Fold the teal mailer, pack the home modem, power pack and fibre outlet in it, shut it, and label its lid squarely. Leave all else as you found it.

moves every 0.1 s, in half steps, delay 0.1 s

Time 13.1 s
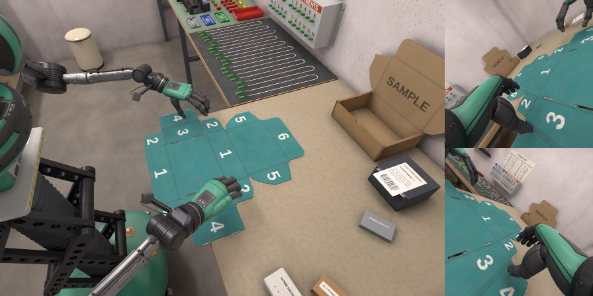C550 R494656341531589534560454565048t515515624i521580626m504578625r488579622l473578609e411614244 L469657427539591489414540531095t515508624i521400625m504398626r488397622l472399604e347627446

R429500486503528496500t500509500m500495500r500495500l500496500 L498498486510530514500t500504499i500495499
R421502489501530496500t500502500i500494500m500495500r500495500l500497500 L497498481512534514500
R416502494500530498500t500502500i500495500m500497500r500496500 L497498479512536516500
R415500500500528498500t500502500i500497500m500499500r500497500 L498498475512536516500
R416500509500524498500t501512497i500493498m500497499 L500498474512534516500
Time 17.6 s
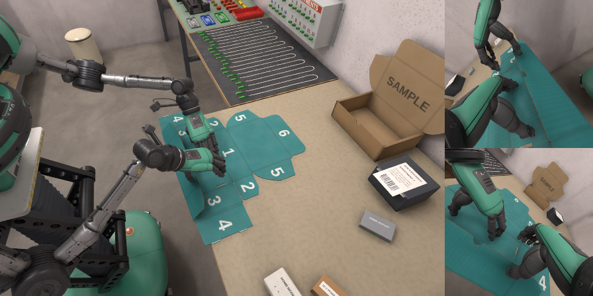C550 R482656362514599507589485543069t516505625i521589625m504589625r487590622l473588610e403640286 L476669393502600498455503589096t516510623i521395624m504392625r488393622l472396602e386622437

R460472483512500476500t501502500 Lt498497501
R456476483512500478500 Lt498497500m503502502
R455484480509500481500t500502500 L494522501m503503502
R453492480507502485500
R458500483506500489500 Lt499497501m502505502
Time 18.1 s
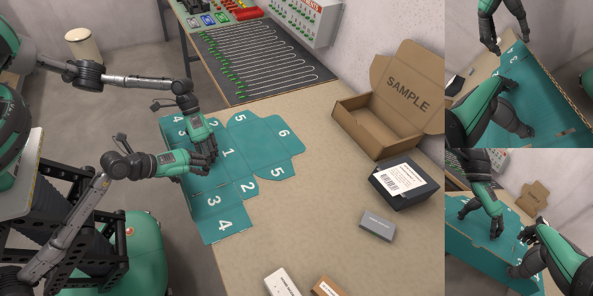C550 R471650357531594515585465541068t516505625i521589625m504589625r487590622l473588610e388640275 L475669393502600498456502590096t515510623i521395624m506390625r488393622l472396602e386622437

R468502487t499501499 Lt499497501m501506502
R483502493500500498500t499499499
Rt499498500 Lm500507502
hold
Lm500507502
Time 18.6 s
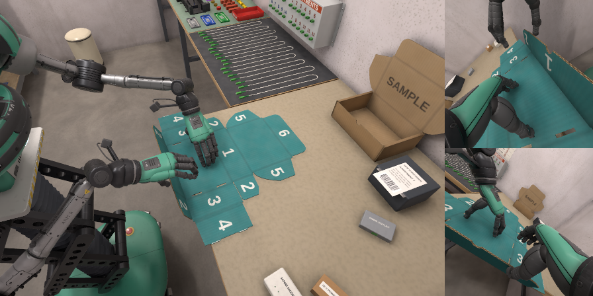C550 R466650356534593516583462540070t515504625i521589625m504589625r487590622l473588610e382639272 L475669392502600498456503590096t515511623i521395624m505391625r488393622l472396602e386622437

Lm500508502
hold
R504502501 Lm500509503
hold
R504502501 Lm499510503
hold
Lt500497500
Lm500511502
Lm500511502
Lt501496501
Lm500512502
hold
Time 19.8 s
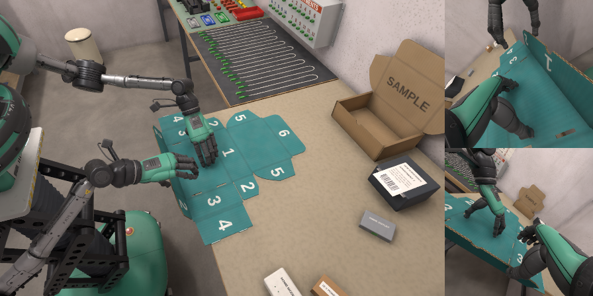C550 R467651356534593516583462540070t515504625i521589625m504589625r487590622l473588610e382639272 L475669392502600498457503590096t515511622i521395624m504392625r488393622l472396602e386622437

hold
Lm499512503
R511502498500498500500t500494500i500507500m500506500r500506500l499509497
R521502493500492502500t500489500i500512500m500512500r500511500l500509497
R536510478500484502500t500485498i500512500m500516500r500516500l500512495 Lm500513503
R549524459500478502500l500508496 Lt502496501
R550536443500480502500i500505499l499507496
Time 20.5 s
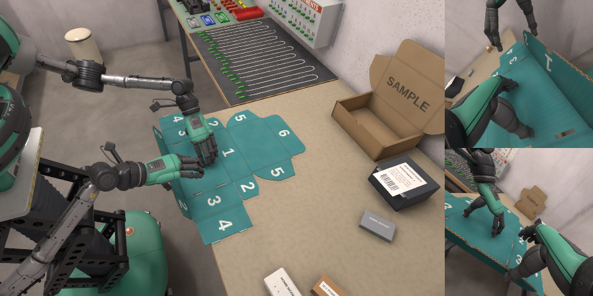C550 R471652353532593518580463547096t515491624i521602625m504603625r487604622l473599605e389635264 L475669392502600498457503590096t515511622i521395624m504392625r488393622l472396602e386622437

R540546440500486502500 Lm500514502
R538544453l499504498
R550532478497500504500
R566516503495506507500
R573508524492510513500
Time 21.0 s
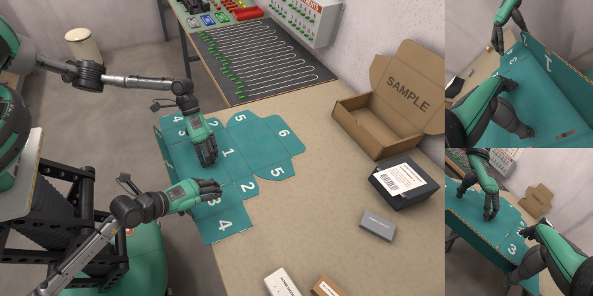C550 R483661342528594519577466553096t516487623i521605625m504606625r487607622l472604602e397630257 L475669392503600498457503590096t515511622i521395624m504393625r488393622l472396602e386622437

R570502544489510518500 Lm500514502
R559500560484510524500t499501500 Lt502497501
R539502573483510528500
R515508581483512530500t499502500
R489510577485512528500
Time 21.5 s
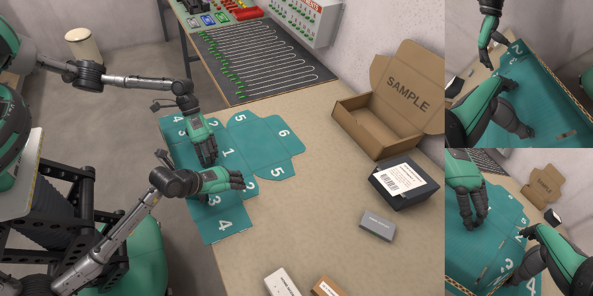C550 R496662355510599506587488548096t514487622i521605625m504606625r487607622l472605602e416634280 L475669392502600498457503590096t515511622i521395624m504394625r488393622l472396602e386622437

R465510567486512526500t501501500
R450510547489510520500t502501500 Lm500513503
R447508528492508515500t502501500
R468506511t502503501
R504502501t502502501
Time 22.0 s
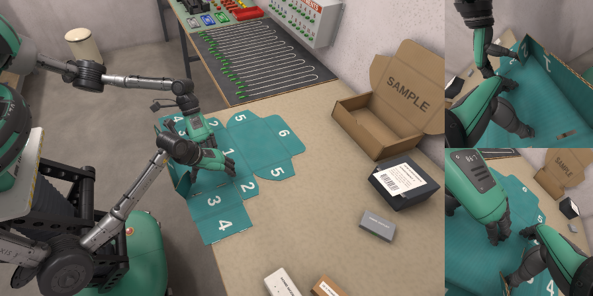C550 R485665367492600496591509540096t514490623i521605625m504606625r487607622l472605602e418635292 L475669392503600498457503590096t515511623i521395624m504393625r488393622l472396602e386622437

R536498492502496498500
R550494482503494492500t502501500
R547490471506492489500 Lm500514502
R539486460506492489500t501500500
R526484454506492491500t499497500e500492451
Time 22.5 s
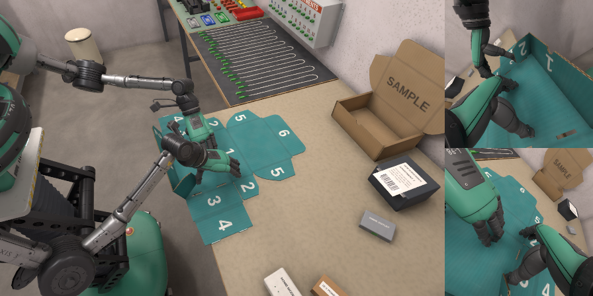C550 R494662361498600499589502545096t516492623i521605625m504606625r487607622l472605602e420633287 L475669392502600498457503590096t515511623i521395624m504393625r488393622l472396602e386622437

R516482454503492492500t499496500e498492451
R509470469503488494500e504490462 L494512509505498505500m500514502
R505452493502480498500 L494494513505494505500
R504442513500470498500 L493462521505488505500
R502442523500464498500 L494422527503480505500t500502500
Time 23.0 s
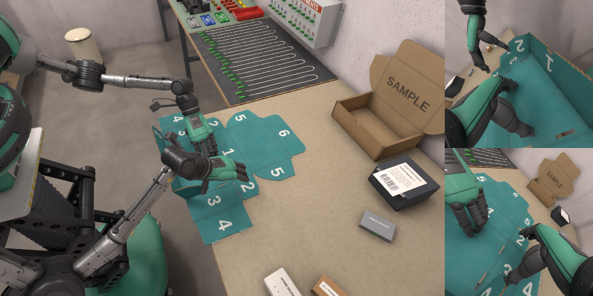C550 R497653356503600502581497558096t515488623i521605625m504606625r487607622l472605602e423630280 L474666394501600499453501589094t517508623i521395624m504406627r488393622l472396602e385621438

R496458526500462498500 L491402529502474502500t499503500m500492499
R490476525500460500500 L487410532502468500500t499503500m500488499
R486494524500460502500 L482436534500464500500t499502500m500489498
R484498524500460502500 L482460536498462498500
R480502525498462502500 L480478535497462495500
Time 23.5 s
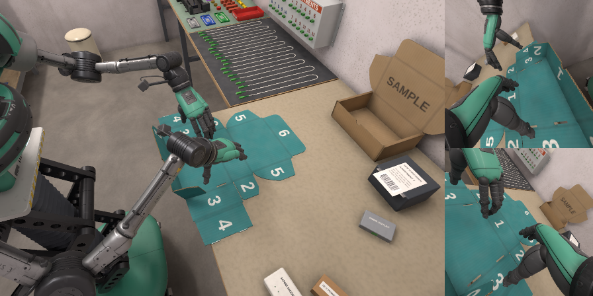C550 R494647362502600502556497583096t515488623i521605625m504606625r487607622l472605602e429626280 L471647402501600499430501572096t515512623i521395624m504395625r488393622l472396602e378618447

R478500525498462502500 L476488533495462493500m500499500
R476502524498462502500 L475490530495462491500
R476500524500460502500 L473492528495462491500
R478502525500460500500 L471492528495462491500
R482500523498460500500 L471494528495462491500
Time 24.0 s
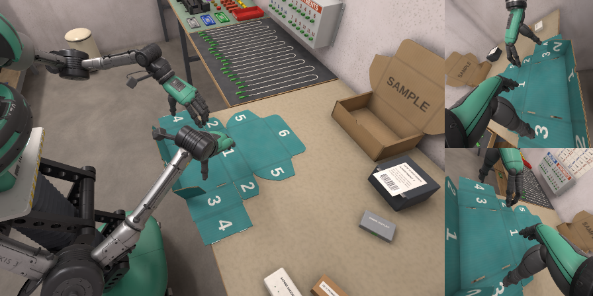C550 R489647368500600501528499596096t515488623i521605625m504606625r487607622l472605602e433623284 L466644409508600497412509547096t515512623i521395624m504394625r488393622l472396602e364620452

R484504524498462500500 L471494530496464489500
R486510522500462502500 L469496529496464489500
R488524522500460502500 L463498528496464487500
R491536521500460500500 L457502525496464487500
R493554519500462500500 L448518522496464487500e414512480
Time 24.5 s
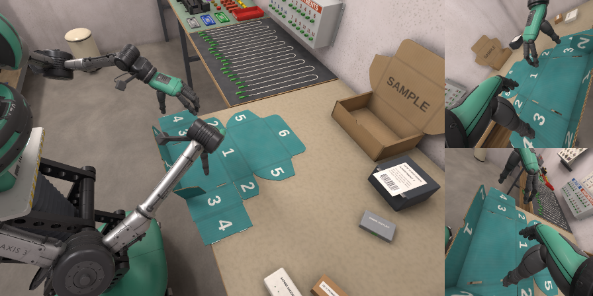C550 R485651374500600500492500600096t515488623i521605625m504606625r487607622l472605602e437620290 L458643417520598497403520516096t515512623i521395624m504394625r488393622l472396602e346621452

R494576511500464500500 L434538518498464486500
R497582508500472500500 L431546511500470486500
R498570502500484498500 L442542505502478490500
R500546500500492498500 L463530502503488494500
L484516501502494498500
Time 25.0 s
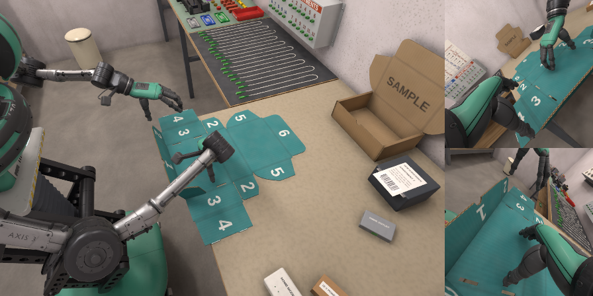C550 R484668376500600500469500595096t515488623i521605625m504606625r487607622l472605602e437621296 L443652420530595503405530490096t515512623i521395624m504394625r488393622l472396602e324623443

hold
hold
hold
Rm500501501
hold
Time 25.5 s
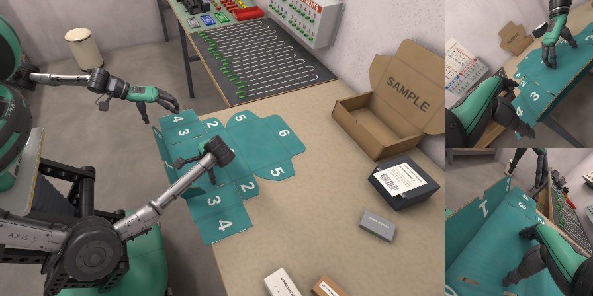C550 R485668376501600502468499595096t515488623i521605625m505606625r487607622l472605602e436621296 L442653421531595504406531489096t515512623i521395624m504394625r488393622l472396602e324623442

Rt499500500
hold
Rm499501502
hold
R498510500 L498512498500498498500
R498512500m499502500 L495526495501496496500
R498514500 L498538488501492496500
R500516500m499502500 L506538479499490494500
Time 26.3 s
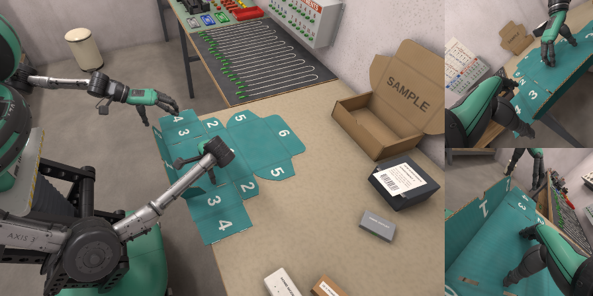C550 R485668376501600502468498595096t515488623i521605625m504606625r487607622l472605602e436621296 L441658419533594505407533486096t515512623i521395624m504394625r488393622l472396602e321625438

R500516500 L517530468499492494500
Rt501500500m498503500 L526520462501494496500
L541510482500494500500
R500516500 L553508511500492502500
R500516500 L566506533499492508500
